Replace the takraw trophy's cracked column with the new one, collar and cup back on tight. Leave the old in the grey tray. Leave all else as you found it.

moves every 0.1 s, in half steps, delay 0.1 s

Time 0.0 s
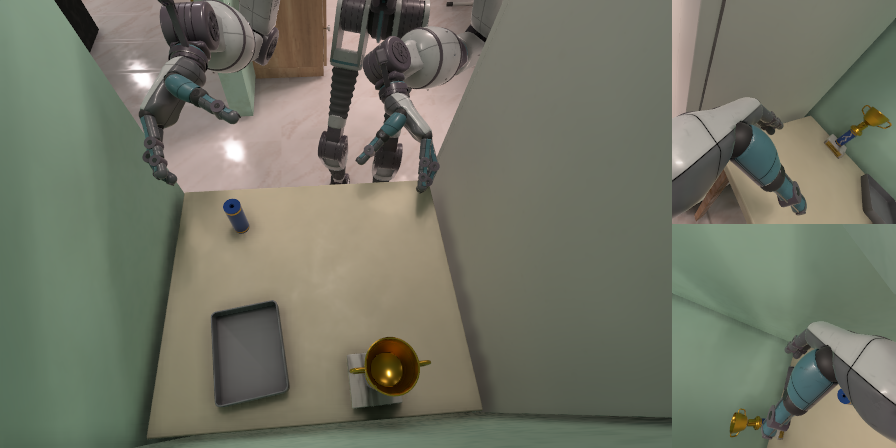C562 R447610344562509422424532443119t521486652i530630654m506630655e442667493 L533654364459546421410491542119t521513652i530370654m506370654e613663489

hold
B495500499
B483499497
B468498494
B454497492
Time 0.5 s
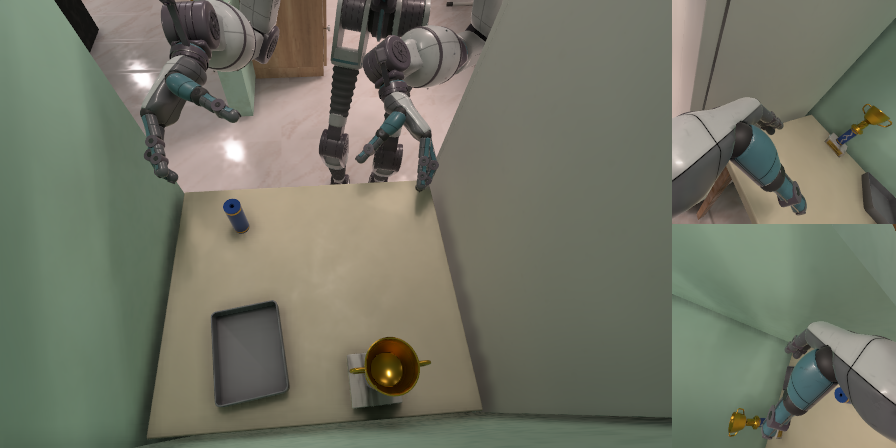C562 R447611347562509422424532444119t521486652i530630654m506630655e442667496 L533654367458546422410490542119t521513652i530370654m506370654e614663491

B445497491
B442496490
B446497491
B457497492
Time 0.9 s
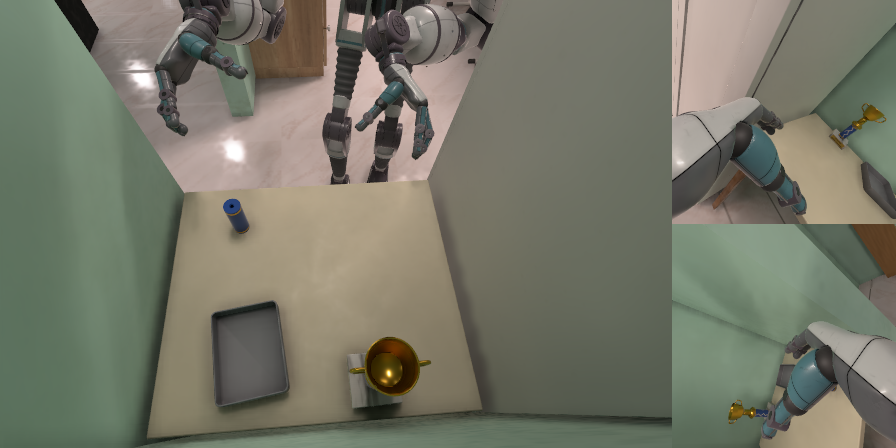C562 R446610374559508420422532446119t521486652i530630654m506630655e445667519 L533653391456545422411491545119t521513652i530370654m506370654e617663510

B471498495
hold
hold
hold
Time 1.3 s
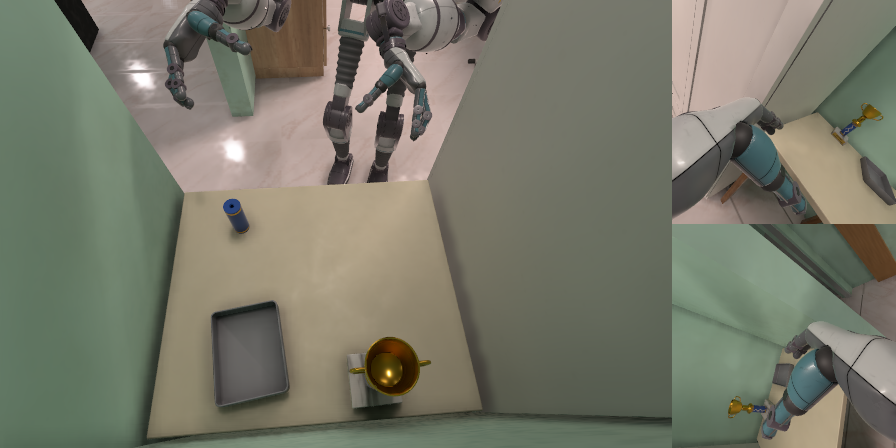C562 R446610386558508419422532447119t521486652i530630654m506630655e448667534 L534653402455545423411491546119t521514652i530370654m506370654e619663522

hold
hold
hold
hold
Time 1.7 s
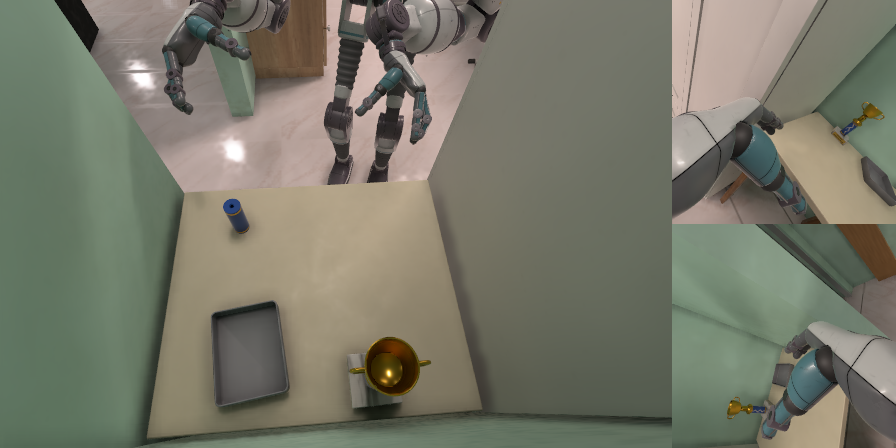C562 R446610384559509419422532447119t521486652i530630654m506630655e448667533 L533654400455546423411491546119t521514652i530370654m506370654e619663521

hold
hold
hold
hold
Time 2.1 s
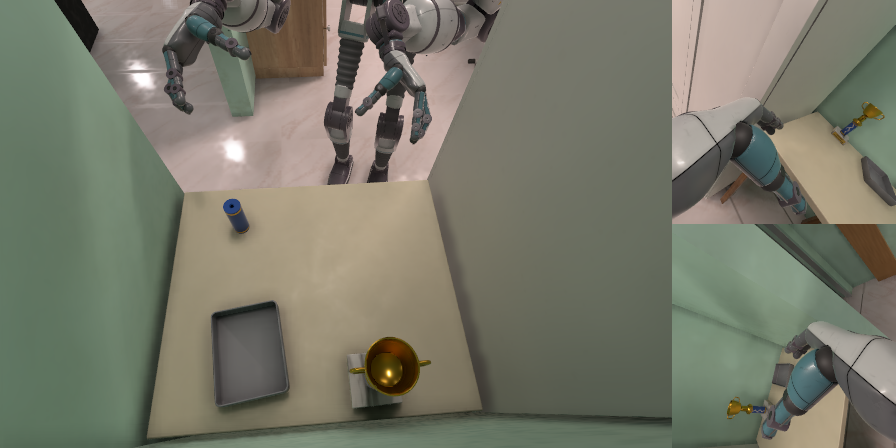C562 R446610384558509419422532447119t521486652i530630654m506630655e448667533 L533654400455546423411491546119t521514652i530370654m506370654e619663521

Rm500499500
Ri497500500m500482500
Ri494500500m500450485
Ri493500499m502435457
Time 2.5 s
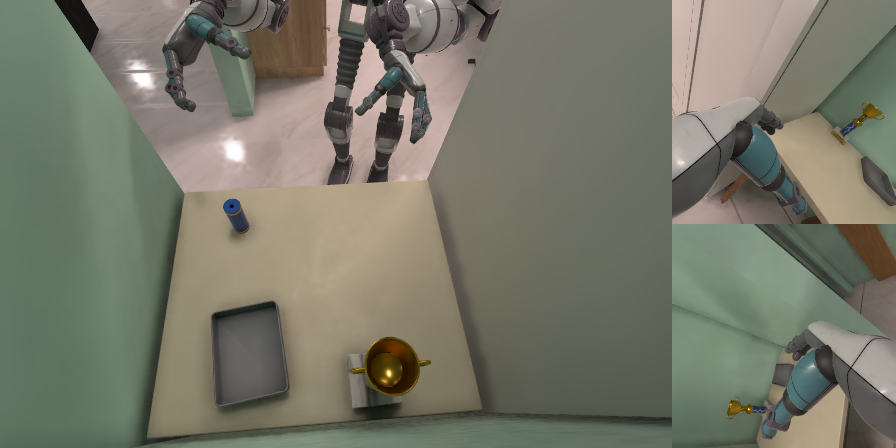C562 R446610384558509419422532447116t521486652i528629654m506617654e448667533 L533654400455546423411491546119t521514652i530370654m506370654e619663521

Rm503450444
Rm503478459
Ri499500500
Rm500499494
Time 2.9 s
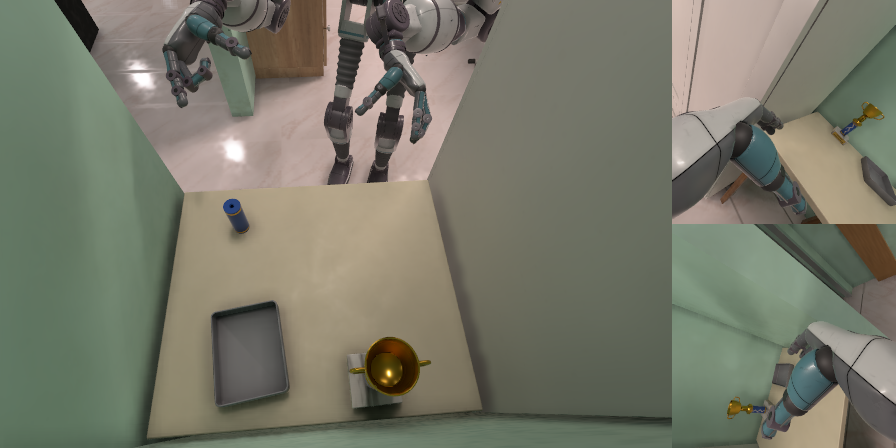C562 R446610384558509419422532447086t521486652i522630653m509555596e448667533 L533654400455546423411491546119t521514652i530370654m506370654e619663521

hold
hold
hold
R503492472504496507500t500503501i500494502 L494502501483516488500
R508482440508490515500t500505501 L488504501466532478500
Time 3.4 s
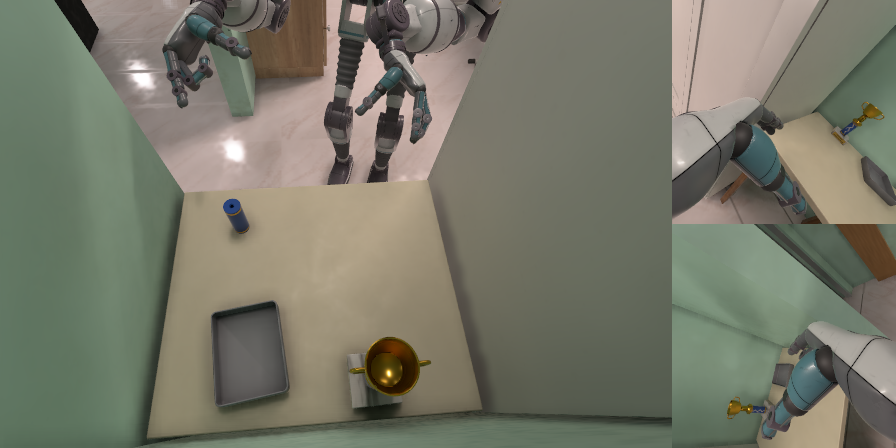C562 R446610384558509419422532447086t521486652i522629653m508555593e448667533 L533654400455546423411491546119t521514652i530370654m506370654e619663521

R513474410510486522500t500504501 L486506501455542470500
R516472397513484528500t500503501 L484504500453546468500
R514468391513484530500t500502500 L480504503453550466500
R514466389513482530500 L480504503452550464500
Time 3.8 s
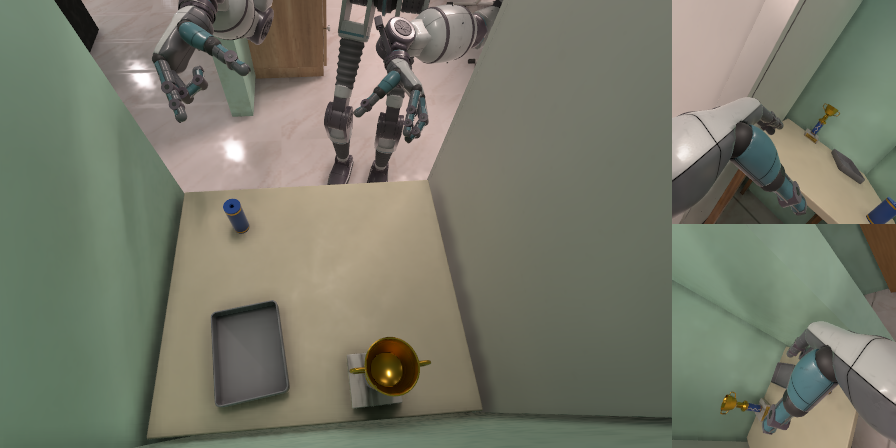C562 R449607368563522426423524442078t521491653i522624655m508555593e434664512 L530654401444534425427523565119t521514652i530370654m506370654e641656512

R516468389513482530500 L478504503452552464500e600444397
R517468387514482532500 L476504502454552462500e588442390
R519468386514484532500 L475502500455550460500e574444391
R520466388513484530500 L473502498454548456500e559446395
